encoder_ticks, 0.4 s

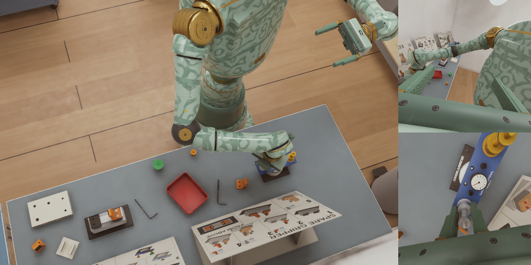R joints 39 40 -52 98 89 -113 160, 422 -241 972, 0 0 -100, 98 20 0, 23. L joints 39 40 -32 114 -71 84 -78, 326 65 1300, -37 -93 -7, -93 36 9, 110. Torso joints 496. Base. Camera 530 -770 2288, -25 31 -92, 69 72 5
2486,2501,1454,3164,3063,758,3865,23,2493,2499,1680,3344,1236,3001,1165,110,496,0,0,2048

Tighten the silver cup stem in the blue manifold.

2526,2525,1389,3166,3070,808,3840,33,2493,2499,1680,3345,1236,3001,1165,110,496,0,0,2048
